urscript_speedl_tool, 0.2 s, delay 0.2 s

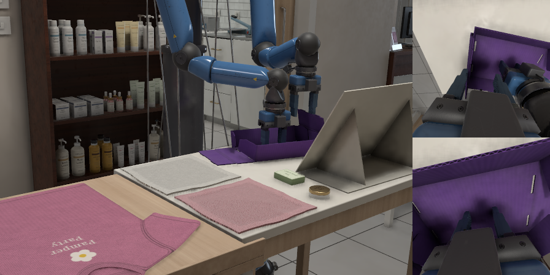R 230 477 1667, 0 100 0, -92 0 -38, 50. L 328 365 1707, 0 100 0, -92 0 -39, 60. Base. Camera 1272, 0 26 97, 100 -2 0

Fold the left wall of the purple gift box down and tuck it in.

speedl(in_tool([0.000, 0.000, 0.000, 0.00, 0.00, 0.00]), a=5) # right
rq_move(119) # right
speedl(in_tool([0.000, 0.008, 0.002, 0.00, 0.00, 0.00]), a=5) # left
rq_move(92) # left
set_base([0.000, 0.000, 0.00])
